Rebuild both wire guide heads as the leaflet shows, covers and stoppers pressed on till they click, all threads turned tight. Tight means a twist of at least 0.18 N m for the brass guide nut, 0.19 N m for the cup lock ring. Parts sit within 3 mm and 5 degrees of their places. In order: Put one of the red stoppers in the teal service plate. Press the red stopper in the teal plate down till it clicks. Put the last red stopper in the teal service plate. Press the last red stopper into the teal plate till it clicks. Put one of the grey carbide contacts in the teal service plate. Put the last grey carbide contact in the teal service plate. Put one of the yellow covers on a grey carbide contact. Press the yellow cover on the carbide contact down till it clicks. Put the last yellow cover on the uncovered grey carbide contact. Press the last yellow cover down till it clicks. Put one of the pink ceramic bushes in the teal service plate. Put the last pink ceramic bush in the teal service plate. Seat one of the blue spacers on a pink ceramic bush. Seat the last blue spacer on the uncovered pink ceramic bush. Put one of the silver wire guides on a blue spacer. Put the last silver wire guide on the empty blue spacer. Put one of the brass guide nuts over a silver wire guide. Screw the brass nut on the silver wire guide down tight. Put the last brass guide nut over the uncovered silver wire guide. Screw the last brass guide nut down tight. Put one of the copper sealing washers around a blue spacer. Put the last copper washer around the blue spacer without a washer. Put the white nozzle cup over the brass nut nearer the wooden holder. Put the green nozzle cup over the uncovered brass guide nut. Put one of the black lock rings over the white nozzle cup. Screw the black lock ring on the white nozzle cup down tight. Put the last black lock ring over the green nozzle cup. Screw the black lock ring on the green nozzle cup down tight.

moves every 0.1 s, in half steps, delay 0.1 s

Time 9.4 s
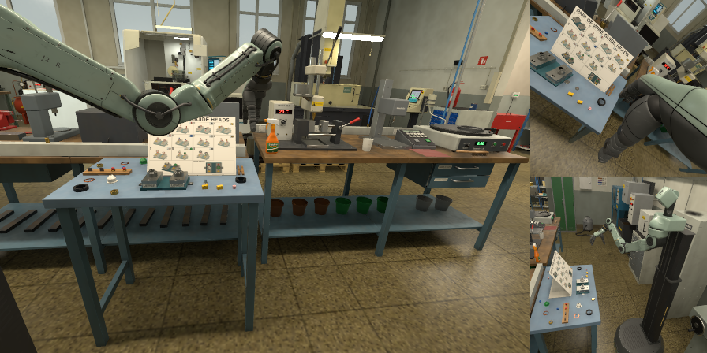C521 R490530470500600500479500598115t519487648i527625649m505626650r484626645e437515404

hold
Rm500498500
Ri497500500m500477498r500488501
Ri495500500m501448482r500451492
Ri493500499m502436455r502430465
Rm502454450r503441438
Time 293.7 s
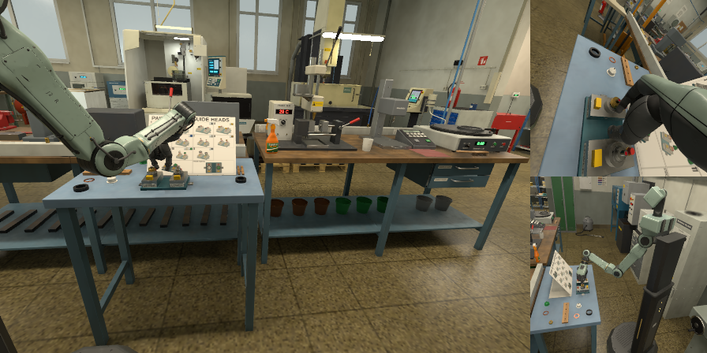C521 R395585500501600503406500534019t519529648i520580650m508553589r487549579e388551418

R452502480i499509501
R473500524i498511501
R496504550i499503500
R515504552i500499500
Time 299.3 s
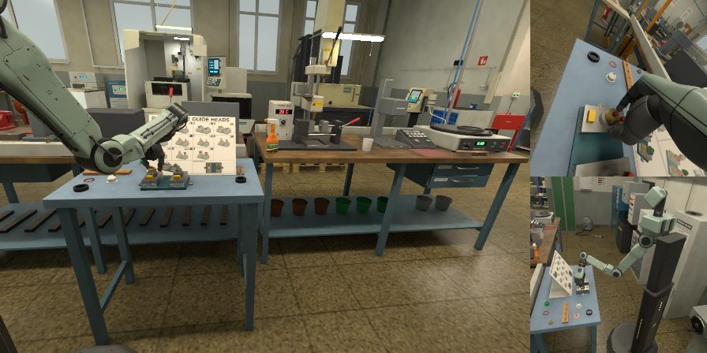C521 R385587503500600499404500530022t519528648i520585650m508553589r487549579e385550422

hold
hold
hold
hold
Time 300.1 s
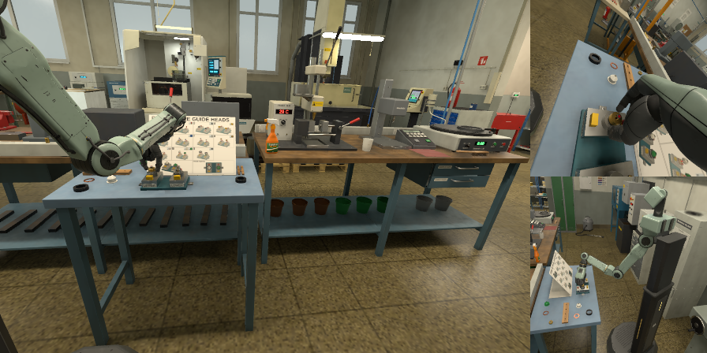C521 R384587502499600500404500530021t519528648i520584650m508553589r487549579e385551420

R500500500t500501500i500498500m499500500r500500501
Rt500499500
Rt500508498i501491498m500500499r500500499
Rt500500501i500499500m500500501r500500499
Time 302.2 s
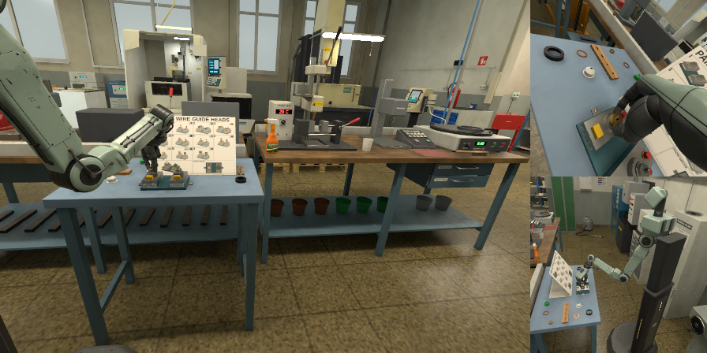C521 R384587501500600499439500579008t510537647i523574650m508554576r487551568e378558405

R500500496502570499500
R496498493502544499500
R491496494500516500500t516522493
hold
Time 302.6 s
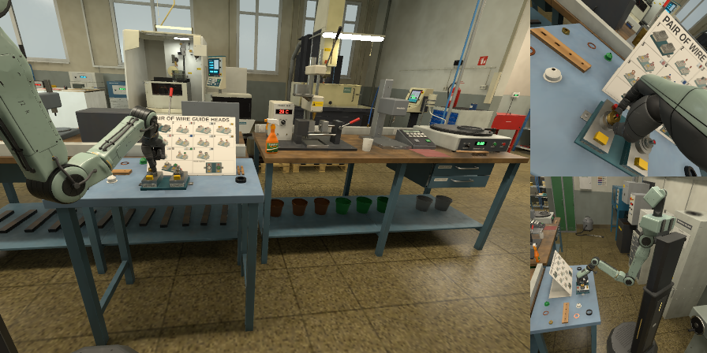C521 R386587502500600500483500599005t512540646i521573649m508554576r487551568e373560395

R491498496500500500500t517522493
hold
Rt514518495i503481493
Rt505507499i501492498
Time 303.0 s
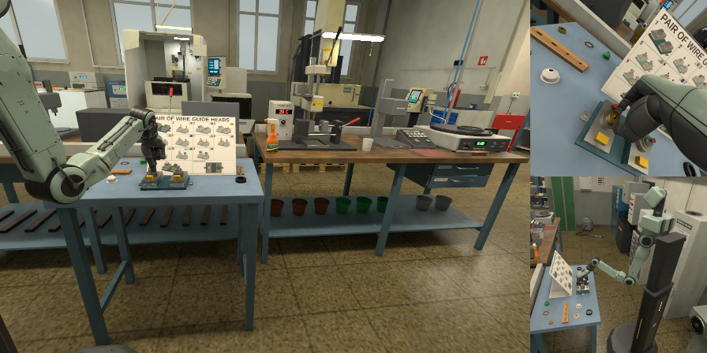C521 R386587502500600500485499599006t513539647i521573649m508554576r487551568e373560395

Rt499500500i500499500
Ri500501500
Rt500500499
Ri500499499
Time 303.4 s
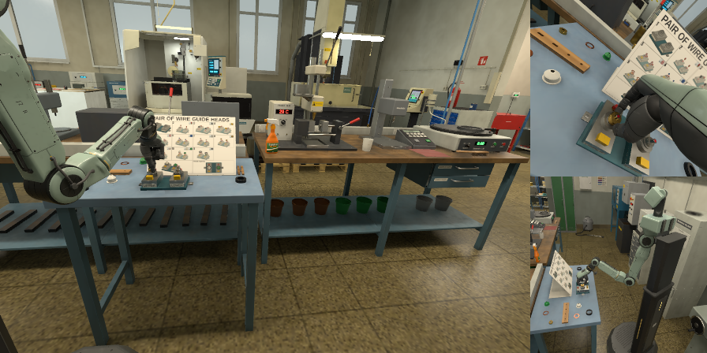C521 R385587502500600500485500599009t511537647i521576650m508554576r487551568e373560395

Rt502498499i500500499
Rt504494500i499505499m500500502r500499503
Rt508492502i499507500m500498508r500499506
Rt508493502m500499505r500499506
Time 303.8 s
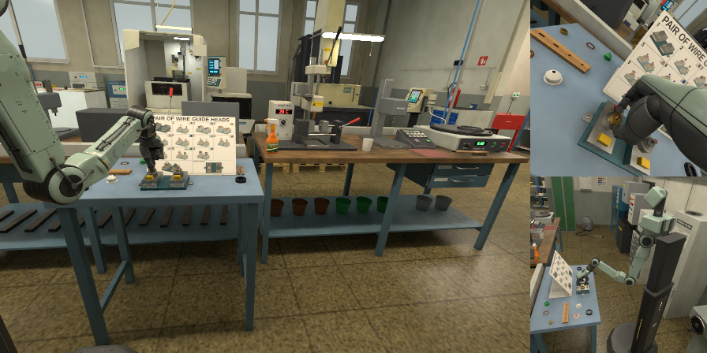C521 R384587502500600500484500599013t512534646i521578649m508554576r487551568e373560395

Rt505497502m500499508r500499507
Rt502500501m500500506r500499506
Rm500500506r500499505
Rt500501500
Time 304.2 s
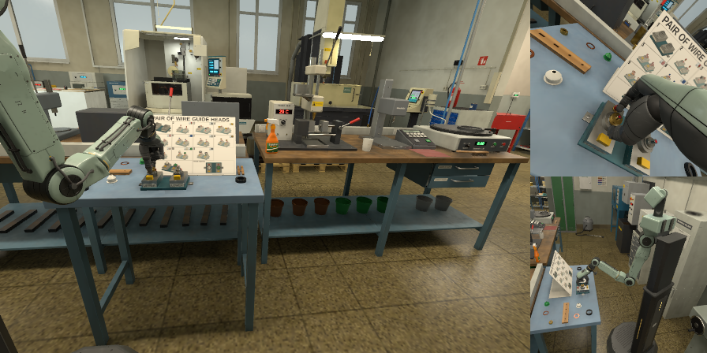C521 R384587501500600500484500599022t519527649i520584650m508552584r487549576e373560395

Rm500500502
hold
R500490500m500500501
R500480500
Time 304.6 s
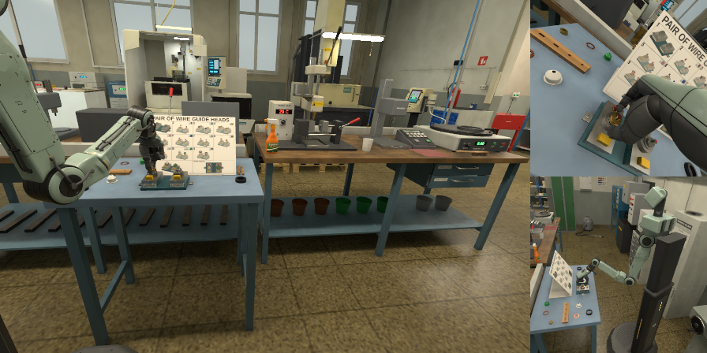C521 R384587501500600500484500599021t519528649i520584650m508552589r487549579e373560395

R490468506
R475458513
R450466526
R428486540
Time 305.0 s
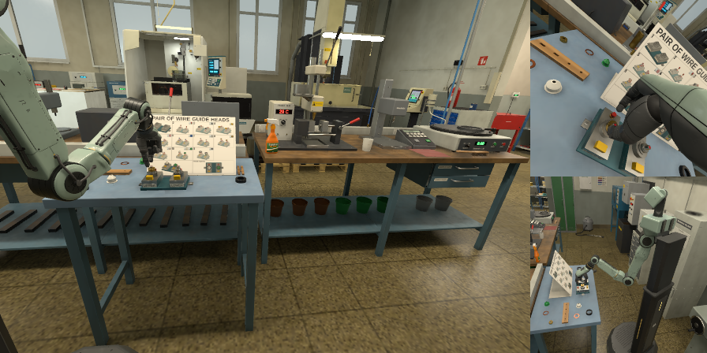C521 R380579504500600501485499599021t519528649i520584650m508552589r487549579e373560398

R415500548
R410510549
R410514549
R412516548
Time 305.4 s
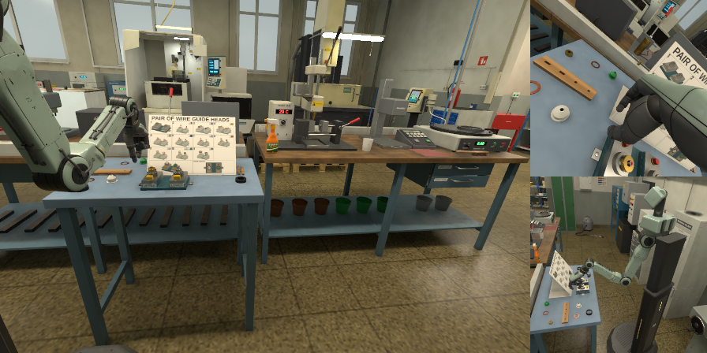C521 R361580514500600499485501599021t519528649i520584650m508552589r487549579e369558406

R413516549
R411518551
R410518549
R412518548
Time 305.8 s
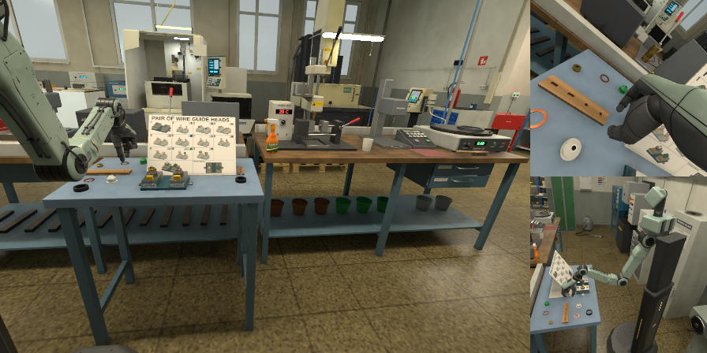C521 R342584525500600499485501599021t519528649i520584650m508552589r487549579e363555415

R412516548
R413516549
R413516549
R413518549
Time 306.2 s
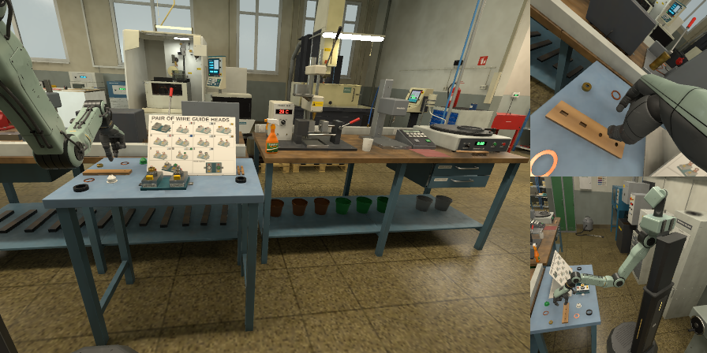C521 R322587536500600499485501599021t519528649i520584650m508552589r487549580e355549425

R412518548503502501500
R417518545
R433522537
R450528529
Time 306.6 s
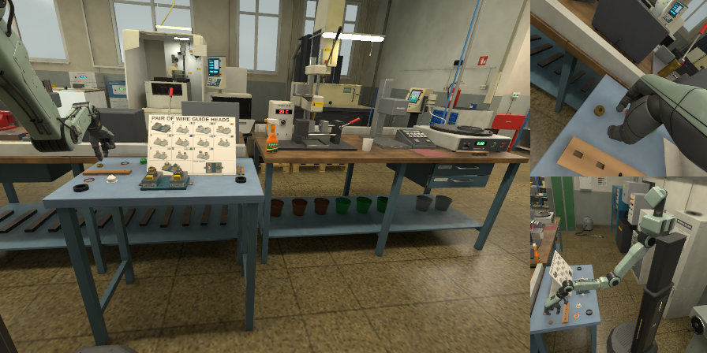C521 R303591546500600499485501599021t519528649i520584650m508552589r487549580e345540436

R473528517
R493524507
R501514502
R502504499
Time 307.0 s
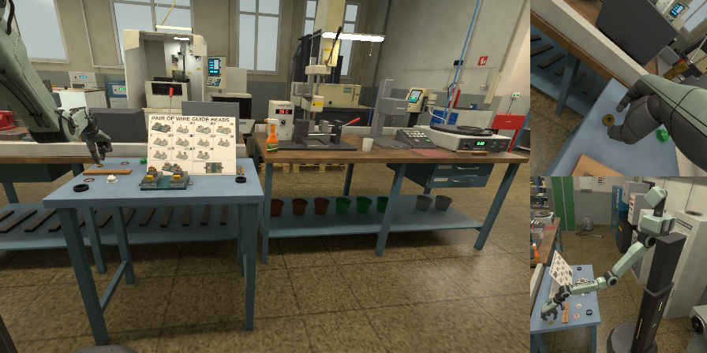C521 R298597549500600500485500599021t519528649i520584650m508552589r487549580e340534441

hold
hold
hold
R497510499
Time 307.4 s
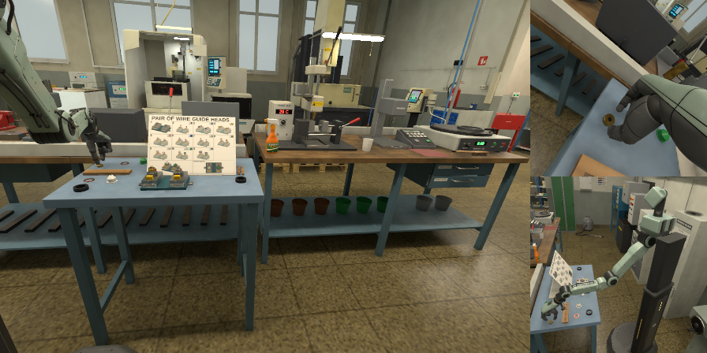C521 R298597549500600500485500599021t519528649i520584650m508552589r487549580e340535440

R494520499t500502500
R494522499t500501500
R494520499t500505499i500497500r500500499
R494512499t500501500i500500501r500499500
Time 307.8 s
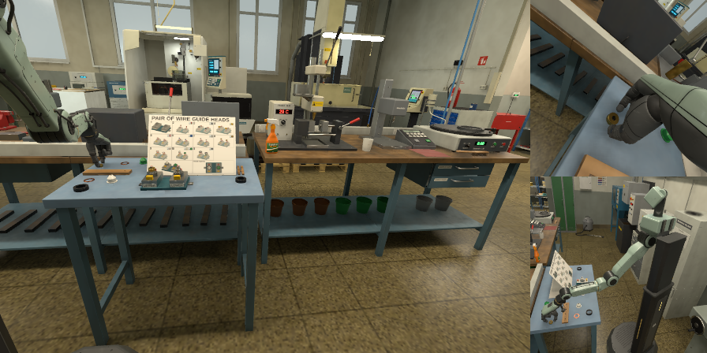C521 R297601549500600500485500599019t519530649i520584650m508552589r487549579e340534441

Rt500501500i500497500
Rt500503500
Rt501508498i501493498m500500497r500501497
Rt501510498i501491498m500500496r500500496
